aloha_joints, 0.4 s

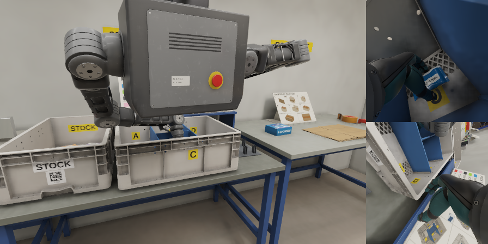R joints 16 99 -32 112 111 -36 -96, 495 -447 293, 59 -26 -76, 8 96 -27, 70, tips 15 4 125, 24 89 125, 6 90 126, -10 40 66. L joints 50 -2 -92 76 77 -88 -107, 292 -106 47, 18 -2 -98, 98 -11 18, 75, tips 15 -2 125, 21 -91 125, 4 -91 125, -13 -93 121. Torso joints 388. Base. Camera -525 239 497, 88 -41 -25, -42 -91 1
[0.875, -0.028, -1.610, 1.334, 1.345, -1.536, -1.871, 0.78, 0.015, -0.002, 0.125, 0.021, -0.091, 0.125, 0.004, -0.091, 0.125, -0.013, -0.093, 0.121, 0.288, 1.728, -0.557, 1.962, 1.936, -0.623, -1.669, 0.73, 0.015, 0.004, 0.125, 0.024, 0.089, 0.125, 0.006, 0.090, 0.126, -0.010, 0.040, 0.066, 0.388, 0.000, 0.000, 0.000]

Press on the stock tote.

[0.893, -0.017, -1.593, 1.378, 1.357, -1.562, -1.843, 0.82, 0.015, 0.000, 0.125, 0.021, -0.093, 0.126, 0.004, -0.093, 0.125, -0.013, -0.094, 0.121, 0.287, 1.727, -0.556, 1.961, 1.935, -0.624, -1.669, 0.73, 0.015, 0.004, 0.125, 0.024, 0.090, 0.126, 0.006, 0.090, 0.126, -0.010, 0.041, 0.066, 0.388, 0.000, 0.000, 0.000]
